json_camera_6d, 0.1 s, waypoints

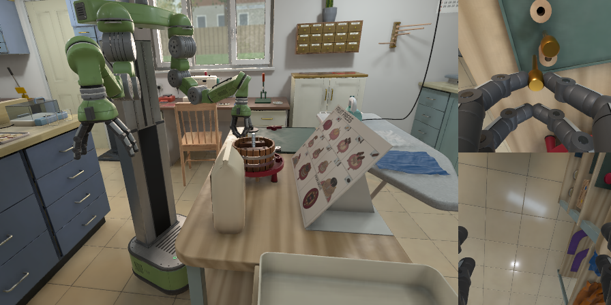R -346 -3 710, 3 93 37, 100 -5 3, 126, tips 18 -74 147, 18 74 147, -18 74 147, -18 -74 147. L 56 -87 1234, -1 97 25, 93 11 -36, 11, tips 19 14 146, 18 -13 146, -18 -7 146, -18 4 146. Base. Camera 462, -3 -93 -37
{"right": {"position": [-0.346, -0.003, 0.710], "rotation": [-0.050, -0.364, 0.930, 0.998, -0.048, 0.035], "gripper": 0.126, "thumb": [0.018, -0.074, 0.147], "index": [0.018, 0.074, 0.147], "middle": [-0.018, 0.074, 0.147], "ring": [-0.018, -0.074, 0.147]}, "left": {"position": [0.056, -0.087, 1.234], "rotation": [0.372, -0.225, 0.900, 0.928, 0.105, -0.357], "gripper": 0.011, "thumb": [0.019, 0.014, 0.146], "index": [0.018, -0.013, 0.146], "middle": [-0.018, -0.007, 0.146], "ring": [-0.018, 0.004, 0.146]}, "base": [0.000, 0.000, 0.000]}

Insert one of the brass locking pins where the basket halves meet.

{"right": {"position": [-0.346, -0.003, 0.710], "rotation": [-0.053, -0.369, 0.928, 0.998, -0.052, 0.037], "gripper": 0.126, "thumb": [0.018, -0.074, 0.147], "index": [0.018, 0.074, 0.147], "middle": [-0.018, 0.074, 0.147], "ring": [-0.018, -0.074, 0.147]}, "left": {"position": [0.027, -0.102, 1.208], "rotation": [0.484, -0.211, 0.849, 0.875, 0.150, -0.461], "gripper": 0.000, "thumb": [0.019, 0.008, 0.144], "index": [0.018, -0.003, 0.143], "middle": [-0.018, 0.001, 0.142], "ring": [-0.018, -0.005, 0.142]}, "base": [0.000, 0.000, 0.000]}
